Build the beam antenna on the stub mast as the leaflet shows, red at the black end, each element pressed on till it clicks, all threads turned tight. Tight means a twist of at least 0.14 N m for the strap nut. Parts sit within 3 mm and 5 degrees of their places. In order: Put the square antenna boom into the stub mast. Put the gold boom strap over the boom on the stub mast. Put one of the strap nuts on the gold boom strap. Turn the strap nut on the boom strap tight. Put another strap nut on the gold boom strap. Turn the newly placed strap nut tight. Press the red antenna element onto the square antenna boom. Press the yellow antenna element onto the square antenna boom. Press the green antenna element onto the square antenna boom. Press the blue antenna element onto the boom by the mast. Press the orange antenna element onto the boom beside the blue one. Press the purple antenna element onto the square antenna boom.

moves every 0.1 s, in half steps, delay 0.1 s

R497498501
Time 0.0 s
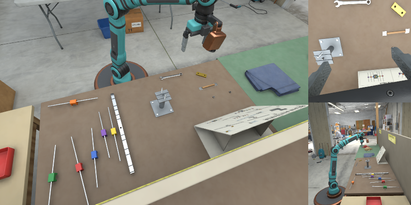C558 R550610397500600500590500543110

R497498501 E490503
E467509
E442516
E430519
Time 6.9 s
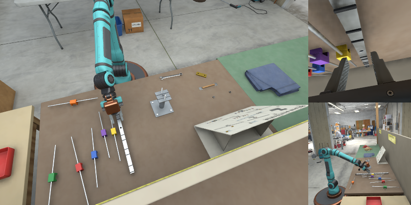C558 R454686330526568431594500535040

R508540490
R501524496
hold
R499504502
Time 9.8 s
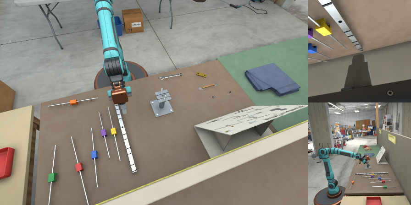C558 R466663333519568429597500526000

hold
R486512507500496500540
R473528509500492500500
R459550514500488500500
R452564513500486500500
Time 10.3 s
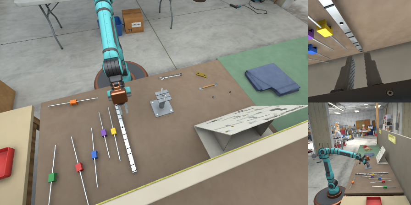C558 R465664334520568429596500528029

R453572509500488500500
R462568500
R477558494
R489546490
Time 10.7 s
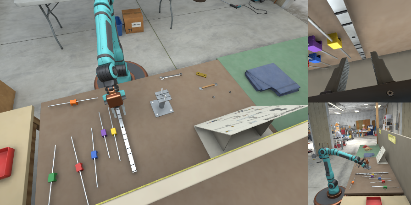C558 R457676335525568431594500534040

R496526492
hold
hold
hold
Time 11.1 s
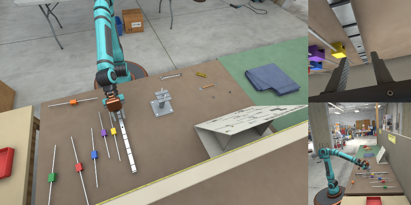C558 R456681333525568431594500534040

hold
R503512497
R505528491
R507542486
R509548482
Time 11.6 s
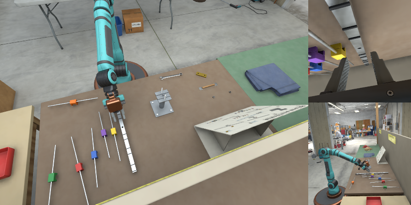C558 R457683332525568431594500534040

R507542486
R504532489
R502520494
hold
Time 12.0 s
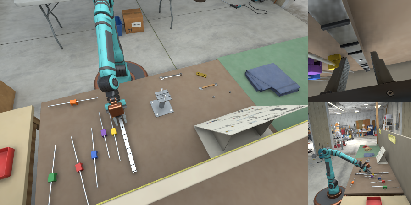C558 R458690330525568431594500534040

hold
R501498503500500500460
hold
hold
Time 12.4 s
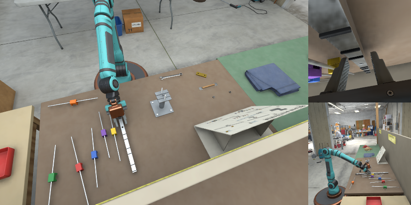C558 R458691330525568431594500534023

R499498502
R499494502
R499472502
R499444502
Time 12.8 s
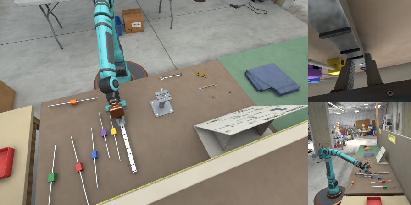C558 R458690330525568431594500534019

R499422502
R499414502
R499436502498500499500
hold
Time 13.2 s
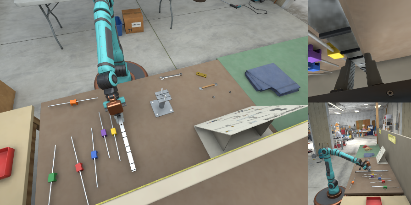C558 R458679329525568431594500534019

hold
hold
R501494503
hold
R503490503
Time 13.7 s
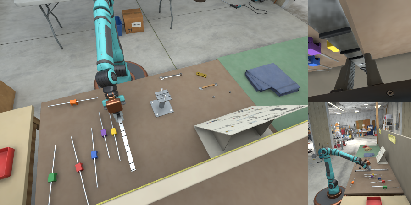C558 R458677330525568431594500534019

R511468506
R521442512
R541420521498504499500
R557414531498508499500
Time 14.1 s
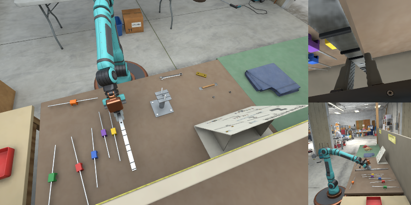C558 R460672330525568431594500534019

R556428528498516499500
R543448523498520499500
R531464516498522499500
R525472513500524500500
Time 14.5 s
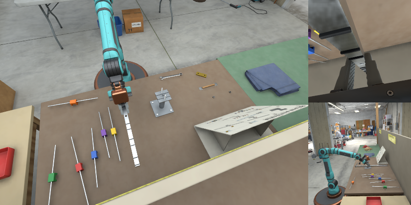C558 R468662334519567429597500526019

R531470518500532500500
R534466522500540500500
R540462525500546500500
R541458525498550500500
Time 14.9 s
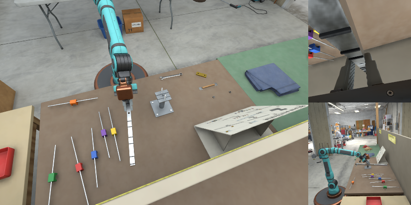C558 R472658337506568427600500509019

R543456526498552498500
R542458527498552498500
R545458528498550498500
R545460529498550500500
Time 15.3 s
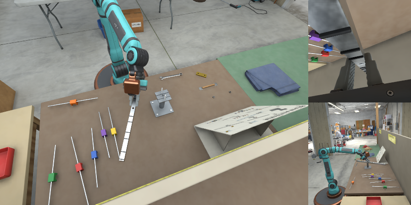C558 R478653340488568427599500484019

R546464530498550500500
R547466531500552500500
R549468533500552500500
R551472533500550500500
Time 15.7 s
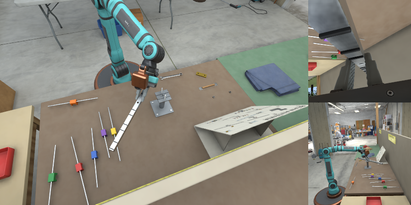C558 R487647345466567434589500454019

R552476535500550500500
R552478535500550500500
R554484534500552500500
R556488536500552500500
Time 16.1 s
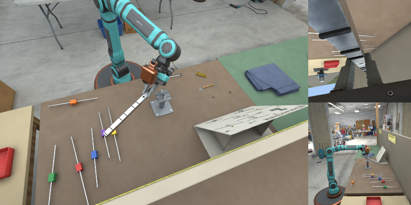C558 R495643351450567446573499432019

R557494536501550501500
R558498537503550500500
R558506536503550500500
R558514535503548499500
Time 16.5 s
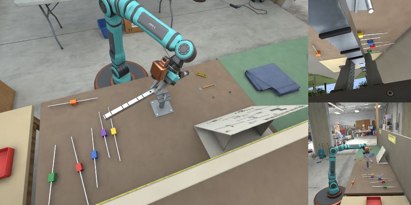C558 R504642356437567462551499414019

R566526534502536501500
R571538533502522501500
R566542529
R553538524
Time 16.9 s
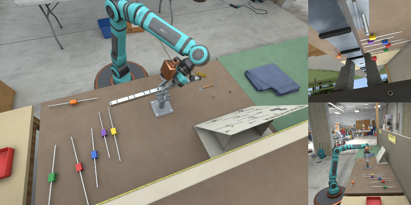C558 R515646361430567474534499406019

R531524513
R514512507
hold
hold
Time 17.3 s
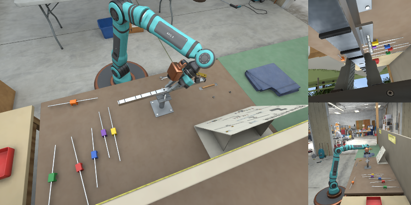C558 R520651363430567475533500406019

hold
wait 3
R494496500
hold
hold
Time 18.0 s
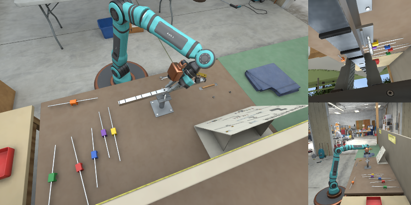C558 R520651363430567475533500406019

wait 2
R497498501
R497502501
R497506501500502500500
R498510499
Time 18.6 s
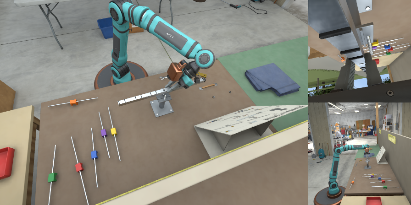C558 R520651363430567475533500406019

R498512499
R497512501
R497512501
R497512501
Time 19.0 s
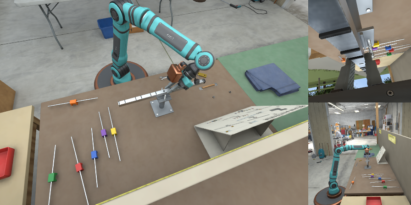C558 R520653363430567476532500405019

R497512501
R497512501
R497510501
R497510501
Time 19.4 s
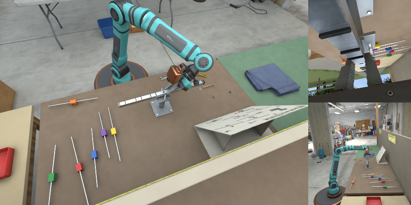C558 R520656363430567476532500405019

R497512501
R497512501
R497512501
R497512501
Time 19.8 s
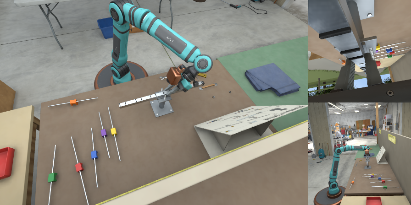C558 R520658363430567476532500405019

R497508501
hold
R498502499
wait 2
R497498501
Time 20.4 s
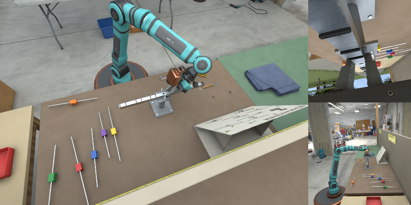C558 R520659363430567476532500405019

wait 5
R498498499500500500515
hold
hold
hold
R497488501
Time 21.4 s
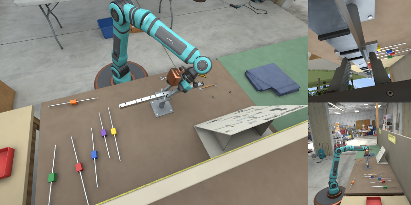C558 R520659363430567476532500405034

R497470501
R499452504500498500500
R502436507500494500500
R511436517500484500512
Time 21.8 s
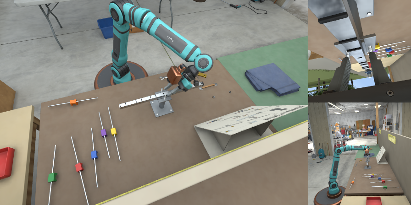C558 R520654363430567476533500406034

R525446526501470498500
R535464537499460497500
R543482542499452497500
R549496546501448498500
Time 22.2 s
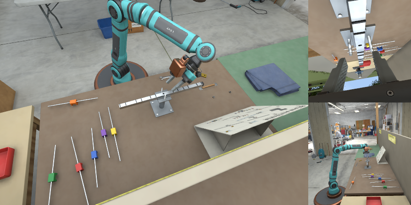C558 R525647368436568463550500413046

R549504547501446498500
R551512546501446498500
R551516548501446498500
R550518549501446499500
